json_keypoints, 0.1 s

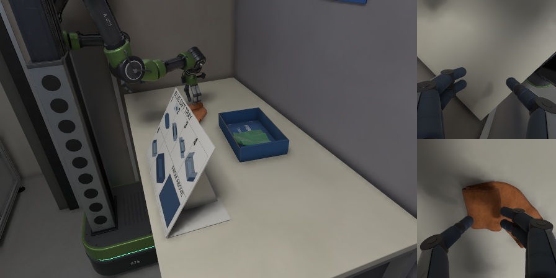R 449 29 57, 2 -6 -100, 28 -96 7, 44, tips 0 -31 145, 12 31 147, -12 30 146. L 189 204 112, 37 4 -93, -78 -52 -34, 66, tips 0 42 146, 12 -41 146, -12 -41 147. Base. Camera 156 -1223 625, 24 81 -53, 95 -30 -4
{"right": {"points": [446.4, 36.3, 176.4, 439.6, 59.1, 54.5, 457.6, -1.9, 58.8], "thumb": [0.0, -30.6, 145.4], "index": [11.5, 30.6, 146.9], "middle": [-11.5, 30.1, 146.3]}, "left": {"points": [144.4, 200.0, 223.6, 155.5, 182.0, 97.9, 222.9, 226.8, 126.9], "thumb": [0.0, 42.0, 145.7], "index": [11.5, -41.2, 146.4], "middle": [-11.5, -40.9, 146.5]}, "base": [0.0, 0.0, 0.000]}

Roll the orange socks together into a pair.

{"right": {"points": [434.3, 75.8, 175.2, 429.7, 91.0, 52.0, 447.7, 30.0, 60.6], "thumb": [0.0, -30.8, 145.1], "index": [11.5, 30.4, 146.1], "middle": [-11.5, 30.4, 146.3]}, "left": {"points": [144.4, 199.9, 223.6, 155.2, 181.8, 97.8, 223.2, 226.9, 127.0], "index": [11.5, -41.3, 146.3], "middle": [-11.5, -41.0, 146.4]}, "base": [0.0, -0.1, 0.000]}
